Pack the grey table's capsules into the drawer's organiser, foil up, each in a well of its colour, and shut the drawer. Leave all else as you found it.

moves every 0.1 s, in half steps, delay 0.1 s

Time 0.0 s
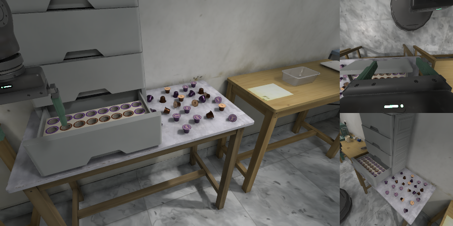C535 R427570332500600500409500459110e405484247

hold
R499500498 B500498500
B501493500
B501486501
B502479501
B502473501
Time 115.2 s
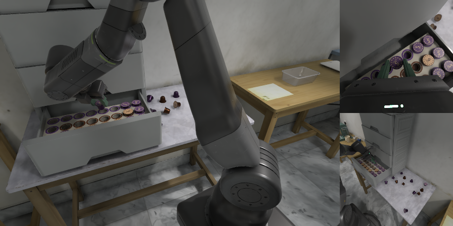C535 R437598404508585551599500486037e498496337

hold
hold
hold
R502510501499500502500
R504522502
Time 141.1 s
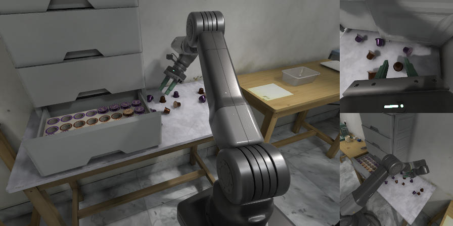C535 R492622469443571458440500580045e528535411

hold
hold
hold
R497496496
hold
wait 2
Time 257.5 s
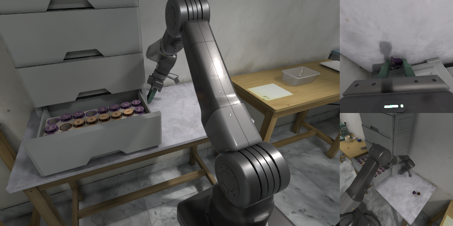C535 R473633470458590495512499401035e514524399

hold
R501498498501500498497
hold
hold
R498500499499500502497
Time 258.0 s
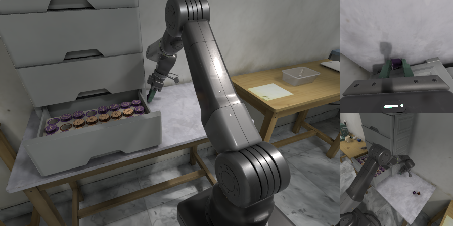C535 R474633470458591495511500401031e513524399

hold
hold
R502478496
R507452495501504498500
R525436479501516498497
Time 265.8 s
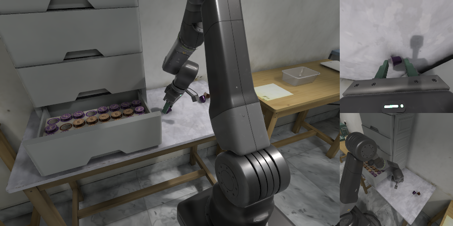C535 R497629443464591520451500413045e524501376

R502448501499454488500
R503462504500440487500
R504476502500432487500
R504486502497428489500
R504490502498426492500
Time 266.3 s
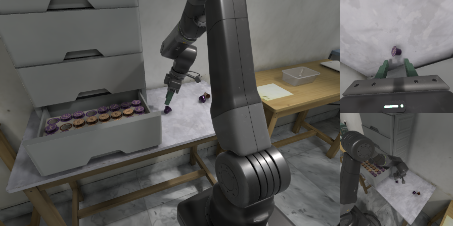C535 R498619444468595503500503400045e526499374

R503496499496426495500
R503496499494426499500
R504498502494428503500
R504500502493428505500
R502502501494434508500
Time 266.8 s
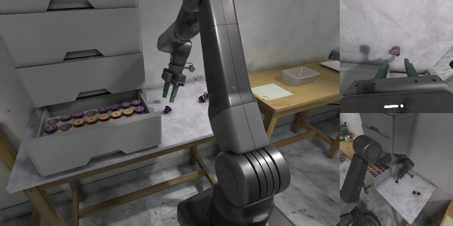C535 R499618445477594475570498428045e523507385

R500506500493444510500
R503516499494460508500
R503524499494474506500
R501516498498486504500
R501506498
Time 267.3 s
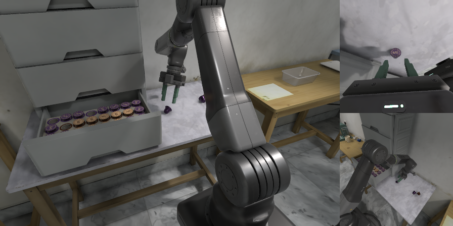C535 R499622445482591463590500456045e520514391

hold
hold
R498504499500518500500
R497512501500530500500
R500520500500522500500
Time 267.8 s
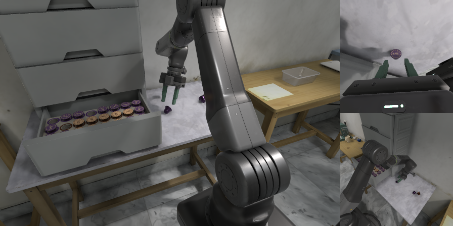C535 R499623445479591465586500449045e521514391

R500526500
R501530498
R501530498
R501522498
R501514498
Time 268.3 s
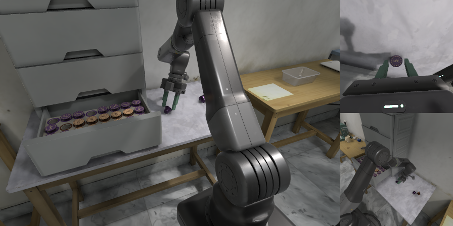C535 R499631445477591466583500444045e521516394

hold
hold
R498498499500500500490
hold
hold
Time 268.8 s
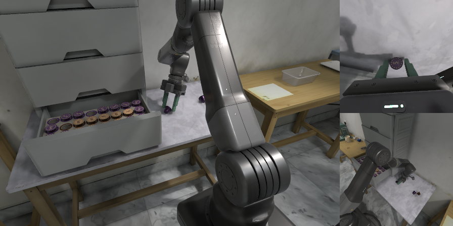C535 R499632445477591466583500444045e520517395

R501500498
hold
hold
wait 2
R500474496503500499500
R503448490505500498500
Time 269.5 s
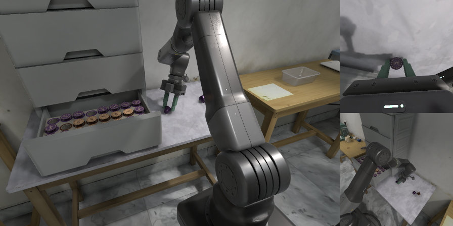C535 R499632445477591466583500444036e520517395

R505424473514500499500
R508414455522500496500
R506408433535500494500
R499410418545500492500
R478414409550498488500
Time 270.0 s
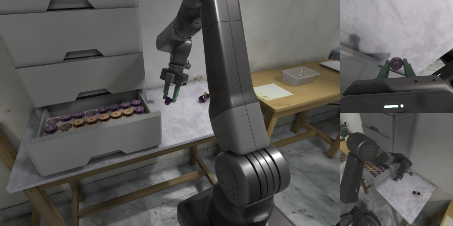C535 R500610434480597488583510444036e527494363

R456422413550498483500
R426436426546496482500
R405452440541496479500
R389468454535496478500
R378480462530496478500
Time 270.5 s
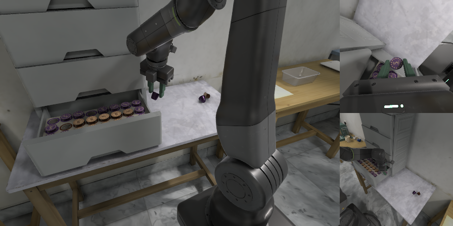C535 R482593414497595530587517454036e528486335

R375492467527496476500
R376498470527496476500
R375504474526496477500
R376508477524498476500
R388512481521500477500
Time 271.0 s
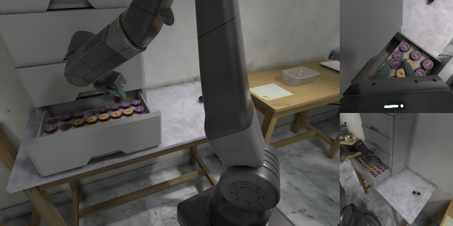C535 R451591406514585551591509460036e508492336

R406514486517500482500
R437522491513500489500
R464530495508500493500
R486520497
hold
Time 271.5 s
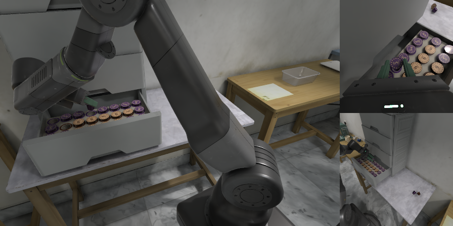C535 R428597402527573563592500460036e484505336

R503498499
hold
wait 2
R504498500
hold
hold
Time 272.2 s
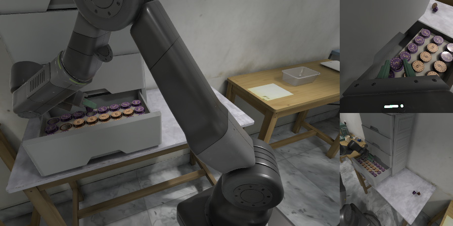C535 R428598402527573563592500460036e483505336

hold
R503496506502500501500
R503498511503500504500
R503512506
R501524498
R501524494
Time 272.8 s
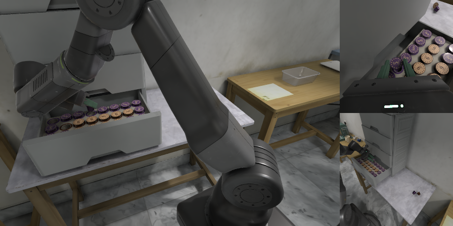C535 R428599403526573563592502460036e482506337

R501518494
R501510494
R501504494500500500509
hold
hold
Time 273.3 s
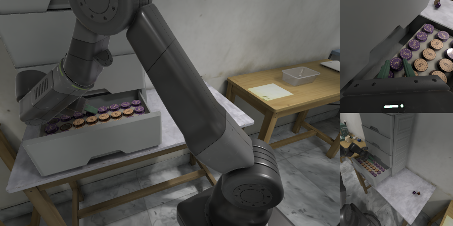C535 R428603402526573564592502460036e481507337

R503500499
hold
hold
hold
hold
R511474501501502503500
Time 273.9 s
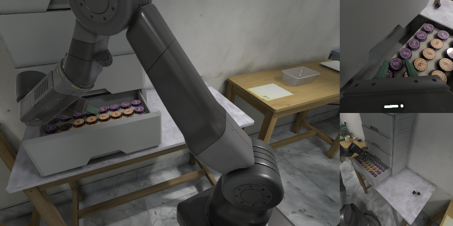C535 R428604402526573564592502460045e481507337

R523454503499502506500
R554452509497504510500
R584462517494508515500
R608476524494510520500
R622488527493512521500
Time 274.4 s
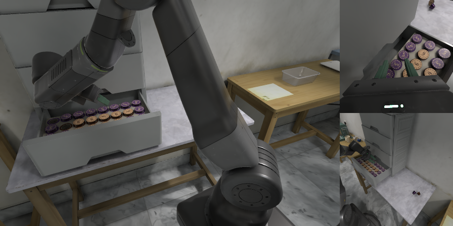C535 R441594405522577560589509456045e493498336

R625496528492514523500
R626500531492514523500
R623506536490516522500
R621510542489516521500
R619516550487518520500
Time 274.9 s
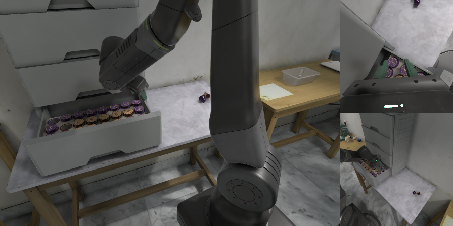C535 R475594414512585551579523443045e519488336

R615522557486520518500
R607526564484520514500
R603530571482520513500
R598534575481520510500
R595538580479520509500
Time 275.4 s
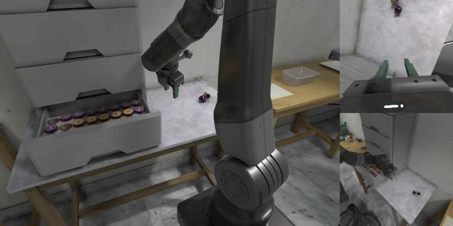C535 R505601431505593536563525426045e529487343

R591538585478520507500
R588540586477520506500
R585540586477520506500
R584540586477520506500
R575540576479518505500
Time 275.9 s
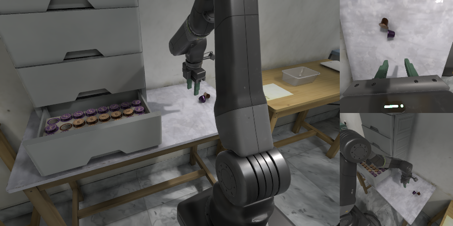C535 R530612454503599514546511412045e531496369

R564538563482514504500
R544536544487510502500
R526534528493506501500
R510520510
R504506502500502500500
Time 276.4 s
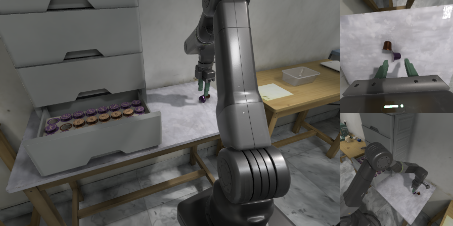C535 R543623468501600501537500407045e536511392

hold
hold
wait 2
R497496496
R496496495
hold
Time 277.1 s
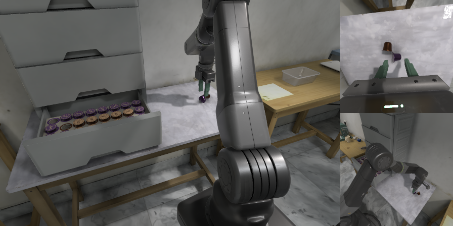C535 R542623468501600501536500407045e536511392

hold
hold
R500518500
R502538501501498498500
R502542501
R500532500
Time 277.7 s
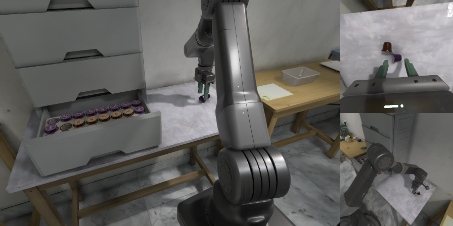C535 R542627468501600501537500407045e536512394

R499522497
R499514497
hold
hold
R501498498500500500497
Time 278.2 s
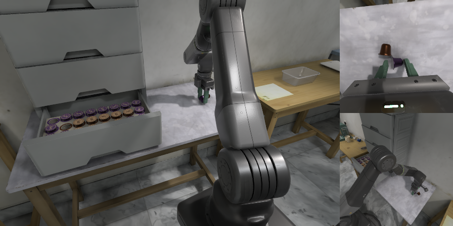C535 R542633468502600501537500407045e535515396

hold
hold
R498498499
R498498499500500500497
hold
R499498497500500500497
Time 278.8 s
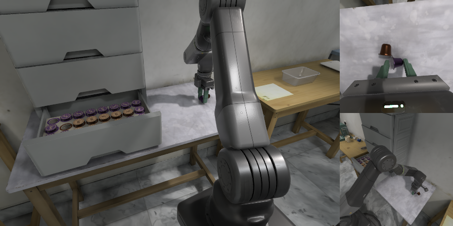C535 R542633468502600501537500407040e535515396

hold
R501498498500500500497
hold
R499498497500500500497
R499498497
